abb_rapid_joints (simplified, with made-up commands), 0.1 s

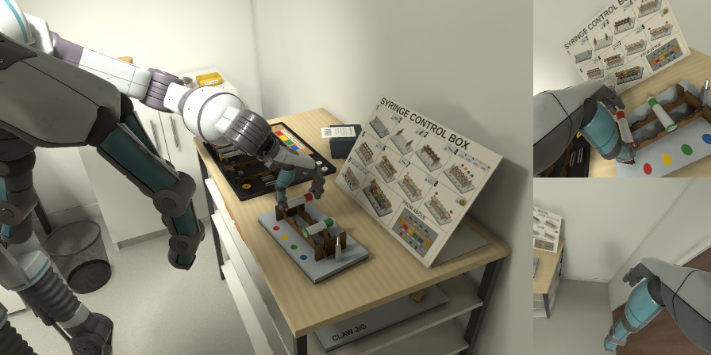R joints 76 68 -35 120 -109 96 -139, 591 -363 535, 0 0 -100, 100 0 0, 119, tips 21 -14 152, 30 130 154, 6 130 155. L joints 48 45 -53 105 19 -90 82, 683 291 92, 0 2 -100, -79 -61 -1, 80, tips 22 -7 153, 34 -108 154, 9 -108 154. Torso joints 557. Base. Camera 769 -581 729, -16 82 -54, 99 14 -7
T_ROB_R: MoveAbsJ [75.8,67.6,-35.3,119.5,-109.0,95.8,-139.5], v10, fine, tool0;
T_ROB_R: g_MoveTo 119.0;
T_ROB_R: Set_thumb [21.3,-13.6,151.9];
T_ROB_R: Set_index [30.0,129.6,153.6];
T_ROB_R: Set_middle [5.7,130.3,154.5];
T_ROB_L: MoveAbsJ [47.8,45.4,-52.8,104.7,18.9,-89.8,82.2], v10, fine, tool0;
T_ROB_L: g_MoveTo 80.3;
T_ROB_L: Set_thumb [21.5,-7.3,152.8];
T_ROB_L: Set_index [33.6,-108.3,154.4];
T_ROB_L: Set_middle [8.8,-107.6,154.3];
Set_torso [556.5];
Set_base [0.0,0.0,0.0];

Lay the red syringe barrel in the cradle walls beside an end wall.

T_ROB_R: MoveAbsJ [75.7,67.6,-35.3,119.5,-109.0,95.7,-139.5], v10, fine, tool0;
T_ROB_R: Set_thumb [21.2,-13.5,151.9];
T_ROB_L: MoveAbsJ [47.4,45.4,-52.9,104.3,18.5,-89.0,82.3], v50, fine, tool0;
T_ROB_L: g_MoveTo 65.5;
T_ROB_L: Set_thumb [21.7,-16.4,152.9];
T_ROB_L: Set_index [32.9,-102.5,154.5];
T_ROB_L: Set_middle [8.9,-101.7,153.6];
